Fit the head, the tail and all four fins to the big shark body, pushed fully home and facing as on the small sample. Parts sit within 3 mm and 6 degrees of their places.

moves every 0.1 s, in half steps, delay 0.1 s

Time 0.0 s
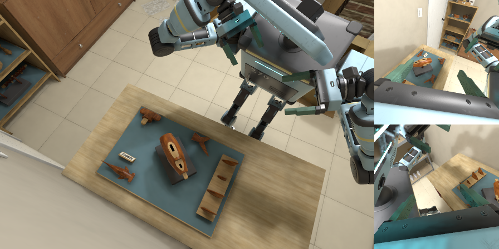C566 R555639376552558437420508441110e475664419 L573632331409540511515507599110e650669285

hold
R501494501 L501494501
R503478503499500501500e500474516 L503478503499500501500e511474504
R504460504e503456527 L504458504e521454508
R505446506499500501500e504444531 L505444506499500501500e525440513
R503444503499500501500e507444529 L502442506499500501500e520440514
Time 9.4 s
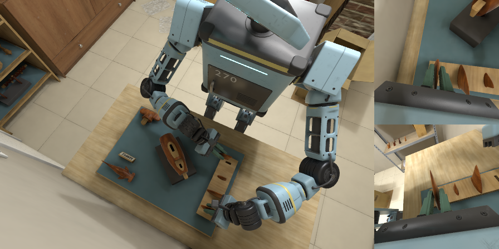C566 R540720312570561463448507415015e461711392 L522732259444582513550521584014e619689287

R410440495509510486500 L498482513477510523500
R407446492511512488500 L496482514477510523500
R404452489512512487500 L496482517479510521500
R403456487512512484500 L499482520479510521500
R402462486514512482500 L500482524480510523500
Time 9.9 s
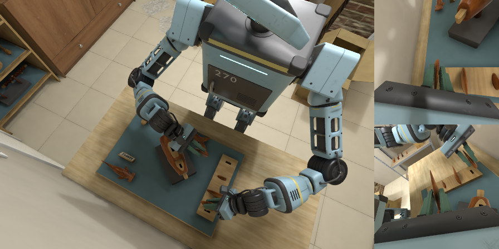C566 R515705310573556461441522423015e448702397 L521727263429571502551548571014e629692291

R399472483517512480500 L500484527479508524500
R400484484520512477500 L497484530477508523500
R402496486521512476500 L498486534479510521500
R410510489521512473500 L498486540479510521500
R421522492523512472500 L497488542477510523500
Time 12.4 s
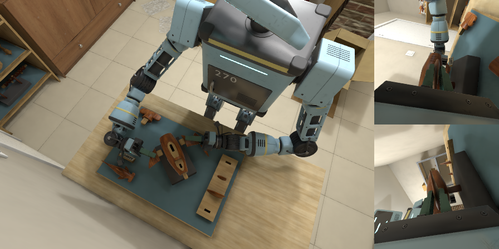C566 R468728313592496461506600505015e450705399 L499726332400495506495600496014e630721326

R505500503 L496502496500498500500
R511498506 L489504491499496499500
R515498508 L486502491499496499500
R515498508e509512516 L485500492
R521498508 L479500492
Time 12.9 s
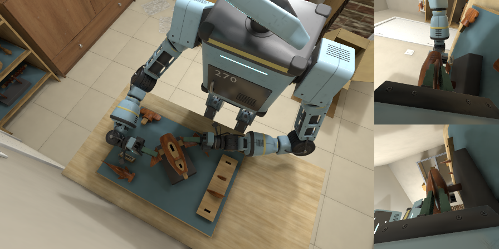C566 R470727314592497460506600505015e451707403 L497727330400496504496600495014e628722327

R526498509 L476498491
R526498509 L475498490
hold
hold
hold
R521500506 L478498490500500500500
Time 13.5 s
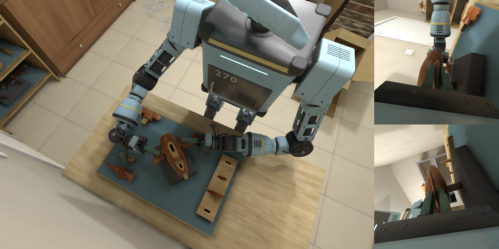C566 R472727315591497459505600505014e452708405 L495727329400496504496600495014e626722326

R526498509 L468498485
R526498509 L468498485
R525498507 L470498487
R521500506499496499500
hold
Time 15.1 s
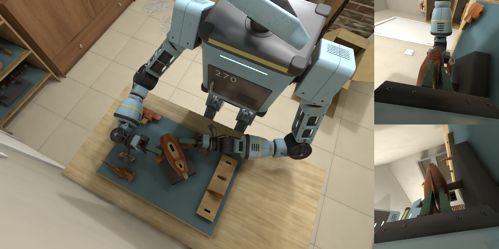C566 R474727316592496461506600504015e452709406 L492726328400495505495600495014e623721323

L506502498e504492483
Le503488479
Le502484472
Le498480464
L506504498500500497500e496474456
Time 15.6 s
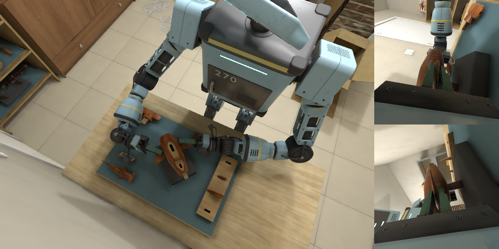C566 R474727316592496461506600504015e452709406 L492726328400495505494600495014e622717316

Le492466449
Le486460445
L507506496499498499500e482458446
Le478454445
Le475452447
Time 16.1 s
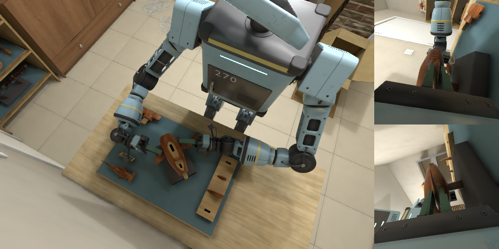C566 R474727316592496461506600504015e452709406 L492726328400495505494600495014e617707302

L507508496500500497500e470450451
L509508495e466446455
Le463446458
Le460446464
L510510494e455444468
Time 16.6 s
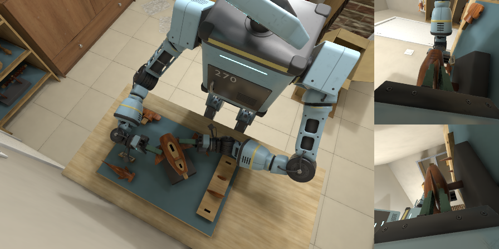C566 R474727316592496461506600504015e452709406 L492725329400494505494600495014e609696293

Le455446473
L509510492
hold
hold
R497500500500500500525 L509510492499496496526
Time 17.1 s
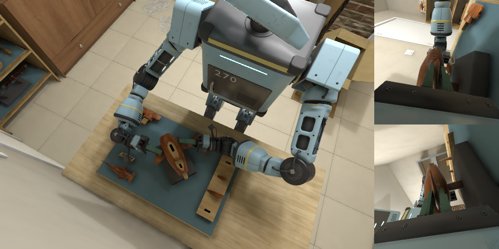C566 R474727316592496461506600504015e452709406 L492725329400494506494600495014e600687288

hold
L509506495500498497500
hold
R490500504 L511502498e504494496
R461504516 L543504497e529492490
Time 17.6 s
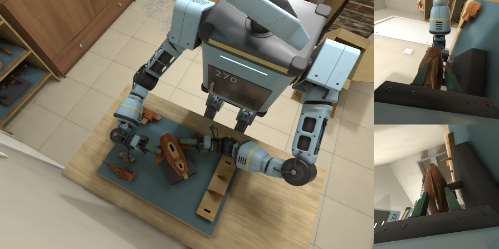C566 R474727316592496461506600504040e452709406 L493726328400496505495600495040e601686287

R438498520500500503500 L574504496e556490488
R436476500499496514500 L590504495e577496490
R456454472496492525503 L581504498504498499500e585506499
R489442448492488531500 L556508503513496491500e566510505
R522438438494488532500 L531508510519492483500e538504504
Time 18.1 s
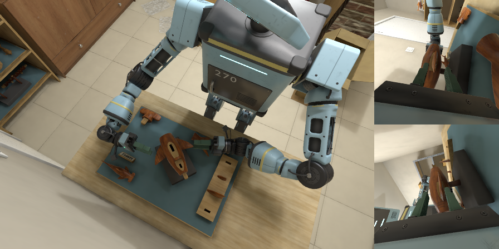C566 R461723316593504463497600503041e446702402 L510728327400497504496600496040e616686286

R546440438492488534500 L515508514524490479500e514500501
R560448444492488534500 L512510516525488477518
R568458450491488532500 L509508516524488479500
R573470456489488533500 L506508516523490477500
R575482461489486533500 L502510517523490477500
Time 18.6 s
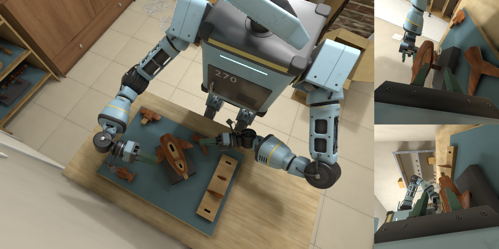C566 R475707299591533474464593492043e444692387 L516730331402517495516597519040e621686286

R576492465488486532500 L500510516523490477500
R574500469488486532500 L501510513523490477500
R572508473488486532500 L501508510523488477500
R569514476487486530500 L499508511523488477500
R565522477487484530500 L501510513524490476500
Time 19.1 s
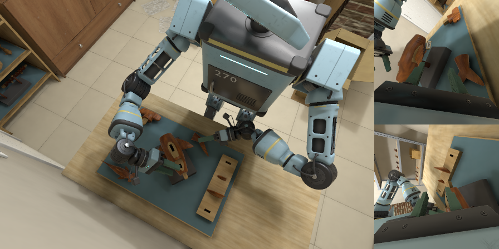C566 R493706291581555480442578478043e447689378 L516732334407536492531587539058e616685285

R562526477487482530500 L499510511524490476500
R559528479486482529500 L499510508521488476500
R556534482484482527500 L501510510521490476500
R552536483484482527500 L501508510521490476500
R546538483483480526500 L501508510521490476500
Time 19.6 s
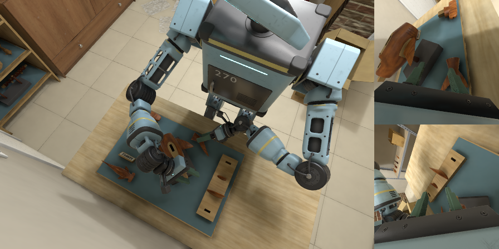C566 R509713286567573484429556458043e454687368 L516734337418557494543568560058e608681284

R544538483483480526500 L502508509521490476500
R541540485482478524500 L501508507521488476500
R538538485480476523500 L501508507521488476500
R533538486482476522500 L501510510521490473500
R531536486482476519500 L501508507521490473500
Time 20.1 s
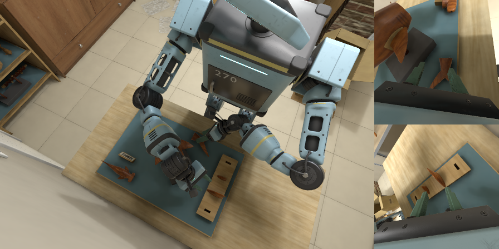C566 R522725281550585483430528434043e463686360 L516737340435576501549541577058e599674282

R526534487481474517500 L501508507521490476500
R522532489482472516500 L501508507521490476500
R519530491482472513500 L502508509520490477500
R516526491484474512500 L502508506515492478500
R513524494488480508500 L501508504514494482500
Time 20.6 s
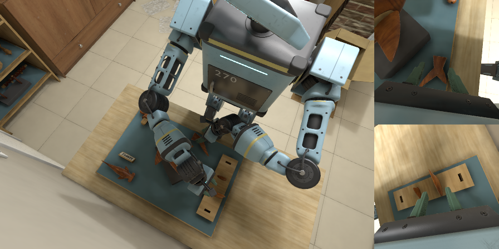C566 R528734278542588480447506415043e469686357 L517739342453588512548514587058e593669282

R509516495493486504500 L498506504509496489500
R504510499496494501500
L500500500501500499500
hold
hold
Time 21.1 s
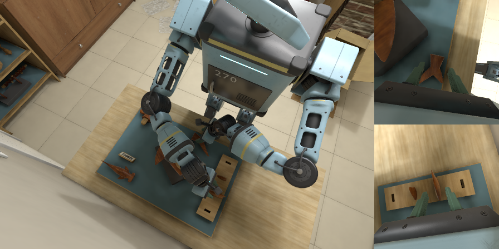C566 R530737277541589479455500411043e470687356 L516740343459590516547506588058e592668282

R509518495 L494520502
R516536491 L486540505499500499500
R519542491 L481546506
R516536491 L481540506
R515530492 L486532505
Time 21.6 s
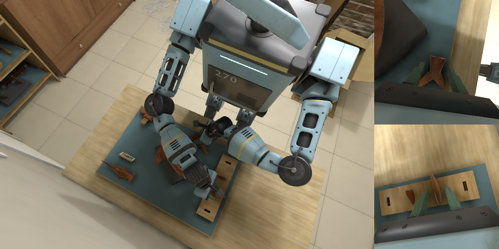C566 R533743275541589479455500411043e475689355 L513747344460590515546506588058e588673285

R510524494 L488524505
R506512498 L494514502
R501504499501500501500
R500500500
R500500500500500500460 L500500500500500500460
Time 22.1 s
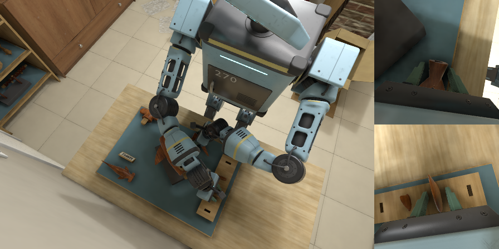C566 R534747274541589479454500411043e478690354 L511752345460590515547506588058e586676287

R500502500500500500460 L500500500500500500460
R500500500500500500465 L500500500500500500460
L500500500500500500461
hold
hold
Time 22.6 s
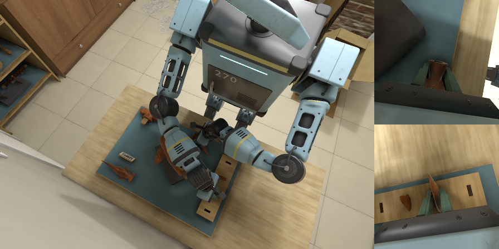C566 R534747274541589479454500411018e478690354 L511752345460590515547506588038e587676287

R500468500 L500484500
R499436501 L500470497499500501500
R491420508e473478500 L501464489490500509500
R483428517 L504470480480502520500
R474430525500502500500 L506474473474502525500
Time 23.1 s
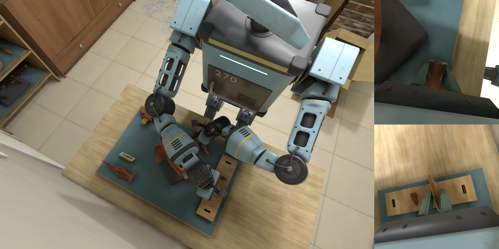C566 R533735275541589479454500411018e474687354 L511746343456589511546512588038e587673286

R467432532500504500500 L508476466473502527500
R462436539 L510476459473502527500
R458438543501502499500 L514476456473502527500
R456442544503504500500 L516474449473504527500
R453446544501504501500 L516472443472504525500e563504490
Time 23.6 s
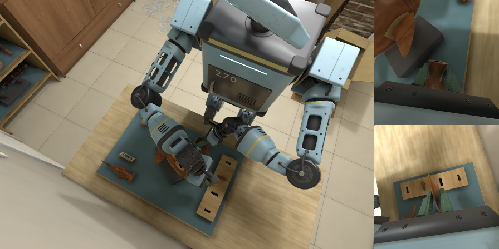C566 R523716286540589478451501413018e458681361 L515739331433574489540548578038e601674282

R452446545500506500500 L518472436472504525500
R449450548501506499500 L518474433472506525500
R449454548501508501500 L518472430470506524500
R447460549501510501500 L517472426472506522500
R443466550501512501500 L512474420472506522500
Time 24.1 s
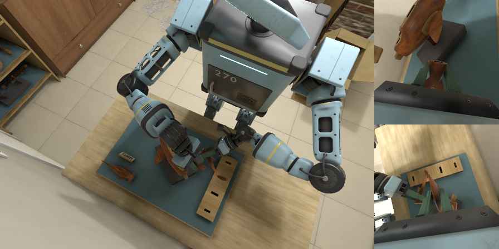C566 R511704298538589476446500416018e447677369 L519732315420555477531572562038e616673280

R440472553503516500500 L509474417470508524500
R439482552503520500500 L503476419470508524500
R439492549501524501500 L498478419469508522500
R446504542500528500500 L486480421468510521500
R457512533500530500500 L476482425469510519500
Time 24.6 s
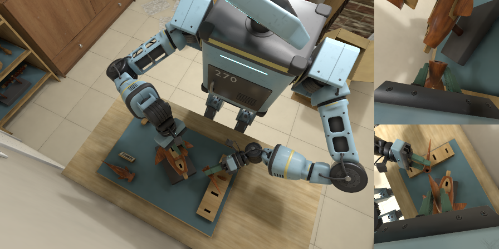C566 R493699312532589469429501429018e433674389 L520725291408527471516593534038e633672282

R465518523500528500500 L464486433469510519500
R474520515500528500500 L452488443468512518500
R481520509499528499500 L441492461468512515500e452524500
R487520506499524499500 L437494481469510514500e441520499
R491518502499518499500 L449496503475508511500
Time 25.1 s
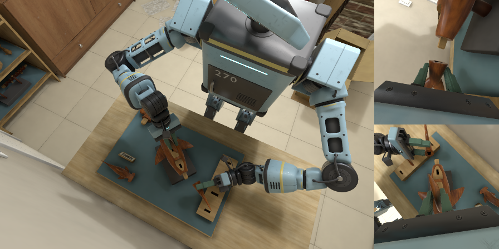C566 R487703316524589462415501448018e431676397 L509723278403507476505600508038e628677283

R496514501497512500500 L464496516485506508500
R499510501499508501500 L484500515493504504500
L495500507
L500500500
hold
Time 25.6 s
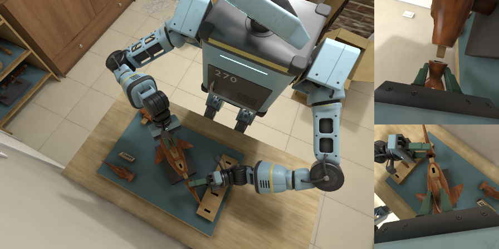C566 R486706317521589459411500455018e431678400 L502723280402500479500600497038e620681283

L500500500
R501504499 L497500505500498500500
R501510499501498499500 L494502508501496499500
R501512499 L492502512
R500512500 L492500515
R500514500 L490498519
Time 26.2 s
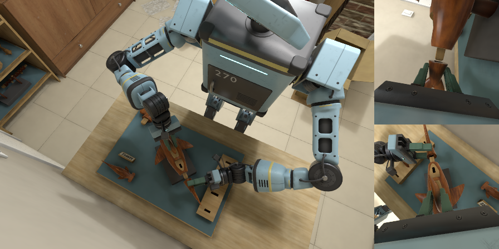C566 R486708316522589460411501454018e431678400 L501723282403500477501600498038e619682284

R501516499 L487500525
R500518497 L486500526
R502526496 L487500522
R502528496 L492500512
L496500504
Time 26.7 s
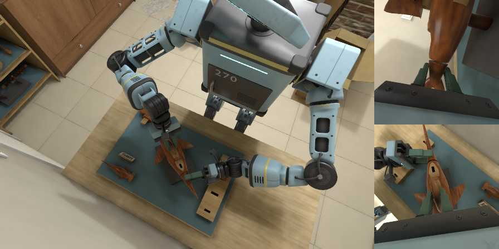C566 R486710317521589459411501455018e432679400 L498723288403500477501600498038e616684285

hold
hold
R503528497
R503538497
R502540496
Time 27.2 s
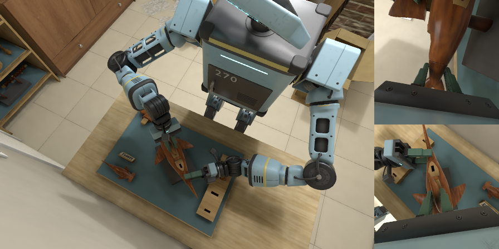C566 R486712317521589459411500454018e432680400 L498723288403500477501600498038e616684285

R503534495
hold
R503522495
R503512497
R501502499
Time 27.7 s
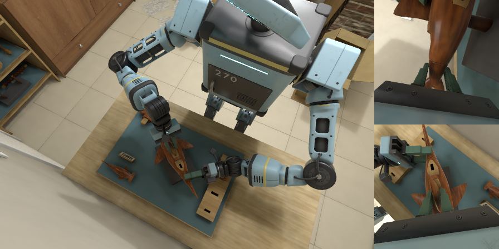C566 R486714317521589459411500454018e432681401 L498723288403500477501600498038e616684285

R501498499
R500496500 L497500503
R501496499499500499500
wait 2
L499500501
R500496500499500499524 L499500501500500500520
hold
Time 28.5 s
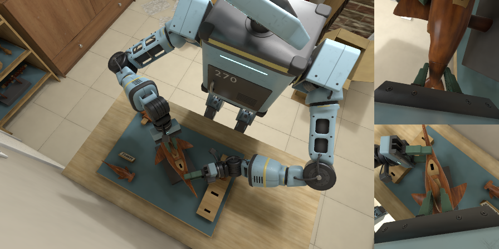C566 R486714317521589460411501454019e432681401 L498723288403500477501600498038e616684285

L500502500
hold
R500498503 L506502500
R496478511 L531502508
R490458519 L557500513501502499500
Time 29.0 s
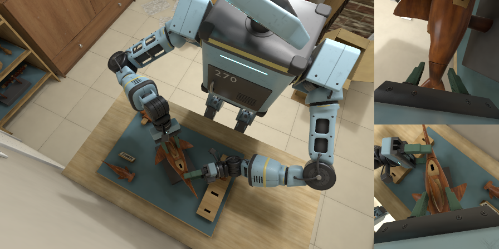C566 R486712317522589459411501454042e431680402 L499723288403500477501600498058e618684285

R489448526 L566496517510510496500e560474492
R486450529 L557492513519518494500
R478456536505504503500 L550490509525522492500
R470468548510508505500 L545488503528522489480
R464484556514510506500 L544488496529518485500
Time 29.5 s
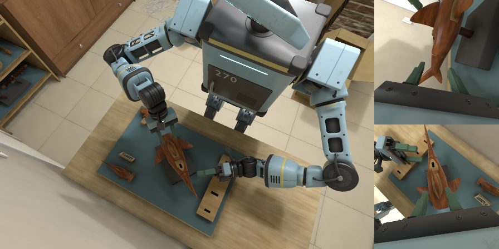C566 R482700325520590461410501456042e427672407 L514721291401508490507599512058e634674283

R458500561515512508532 L544490493529514482500
R455514558515514508500 L542492490528510480500
R457526557514516506500 L539494487528506478500
R459536553514518506500 L536498487528502475500
R460542551514520506500 L533502486528498475500
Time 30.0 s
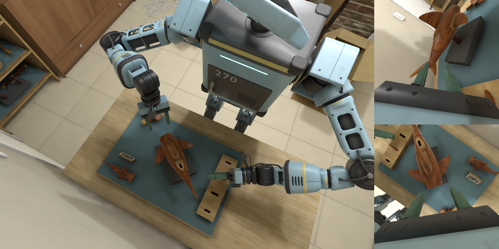C566 R471702341510595470405500468074e425667421 L525719288404527504527590536038e645662282

R464546550512522505500 L531504486526496475500
R467548548511522506500 L529508488524496473500
R470550548510522505500 L528510489523494472500
R472550546508524503500 L525514492523490472500
R473548548505524503500 L524516497522488470500e486456494
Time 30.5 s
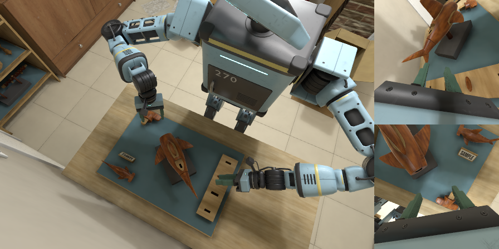C566 R462715354500598480401497488074e425665434 L533721285413548508544570556038e644649281

R475546547503524503500 L523516499520490471500e475450493
R476544545501524501500 L521514500517490471500e488470495
R479544543500526500500 L521520503519488470500e503500500
R481538539500526500500 L518516503519486470500e504508502
R484536536500524500500 L517516507517488471500e497508500
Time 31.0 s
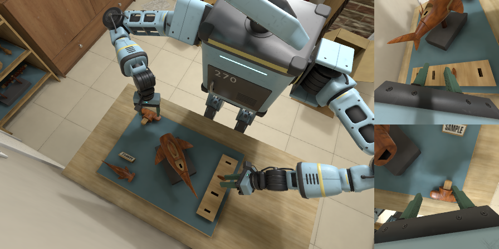C566 R455727366494598482401496511074e427659446 L539725285428568510553545572038e642643280

R484534530497524500500 L515518508516488470500e492510497
R483532526496526498500 L514518509516486470500e488508495
R486530520494524500500 L512518511516486470500
R489526515494524500500 L512514511516488470500
R492524512494522500500 L512516511516488473500
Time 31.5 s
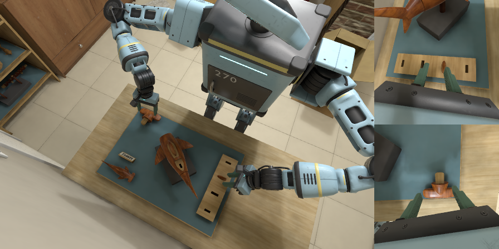C566 R452735373491598481405497532074e428655451 L543729287445583514553521582038e640645279

R493520507494518500500 L509516510514488474500
R494518502496514498500 L505520512511490479500
R497516500497510500500 L501522513505494488500e479512494
L499516508e490514498
L500504503501500499500
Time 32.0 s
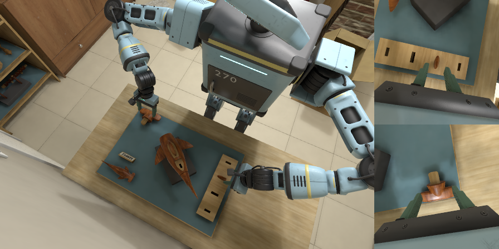C566 R450741375488597479412499547074e429656451 L545735291462591519547501588038e632645277

L499498499500500500500
hold
hold
R498520494500500497500 L493518504
R496540490 L485536508
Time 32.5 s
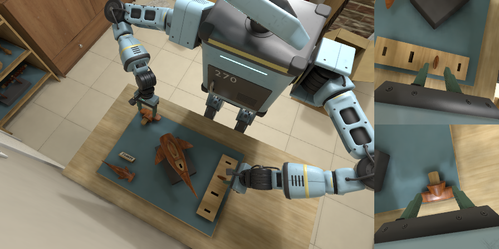C566 R450741375488597479411499546074e429657451 L544735291462591519547501588038e631646277

R494548490 L482546510
R494542490 L483538507
R496534493 L487532506
R498526494 L491524505
R500514497 L494512502
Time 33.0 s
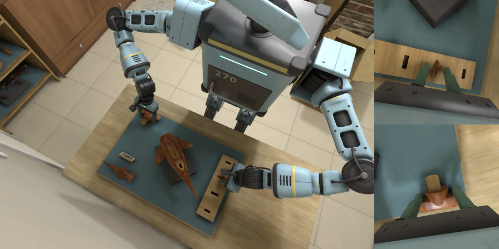C566 R449752373489597479411500546074e429664448 L540745293462591519547501588038e624652276

hold
L500500500
R500498500499500499460 L500500500500500500474
R499500499499500499460
R499500499500500500460
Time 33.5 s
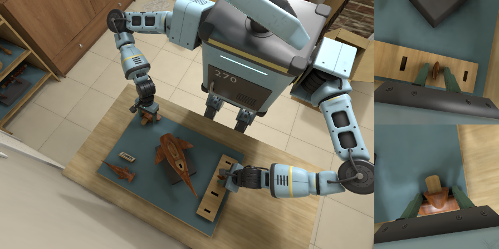C566 R449753372489597479411500546072e429664448 L540746293462591519547501589030e624652276

R500500500500500500460
R500500500500500500490
R500500500500500500490
R500500500500500500490
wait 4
R500484500 L500472500
R503468497501498499500 L499442501500502500500
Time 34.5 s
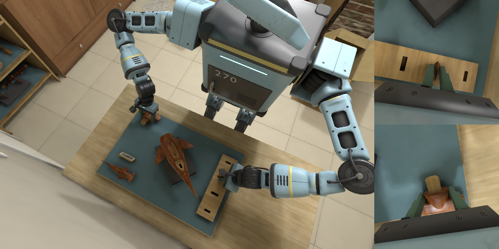C566 R449752372490597479411501546059e429664448 L540744293462591519547501589015e625651276

R518448484504490499500 L490426504501508501500e506456500
R534440469507478496500 L481428506503516500500
R542440457509470495500 L466428506500520500500
R544448453510466494500e490524450 L457430509500522500500
R539456457509466495500 L451430511500524500500
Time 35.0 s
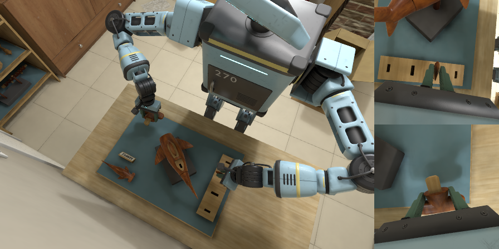C566 R457737364497599483404502528059e427666441 L533725295465590524558501581015e622642276

R532464464507464496500 L448432514501526499500
R526472472509464498500 L443436514500526500500
R520476477507464499500 L437442513500526500500
R517480480504464499500 L431452513500524500500
R517482483504466499500 L426462513500524500500
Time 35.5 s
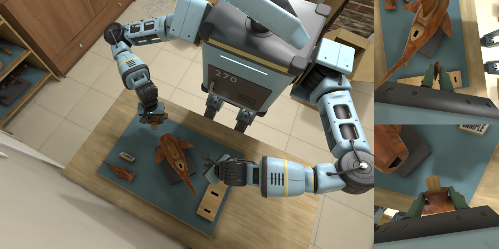C566 R463730356503599490400503498059e426670432 L519709298471590532575500567015e611638276

R518484481504466502500 L421474511500524500500e414500515
R518488481503464503500 L419484508500522500500e411504520
R520490480503464503500 L420496507499520501500
R518492478501468501500 L430510506499518501500
R515494478501474501500 L454520503499514501500
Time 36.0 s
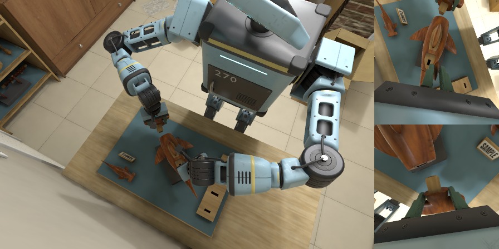C566 R469726351505600494407502463059e427674420 L497705301479590538588500548015e584640282

R511498482501482501500 L476522500499508501500
R506498489499490501500 L490516498499504501500
L497506500
R500500500
hold
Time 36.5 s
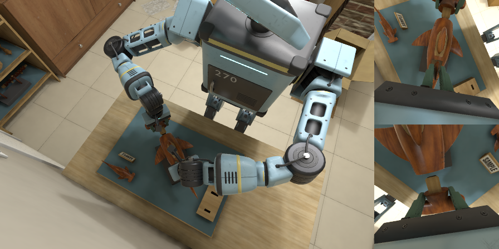C566 R470726348504600494411501455059e427675417 L494708301480590538590501544015e580643284

hold
hold
R504498496 L501502499
R509498492503502500500 L500506500
R509500489 L500510500501500499500
R508500488500500500500 L500510500
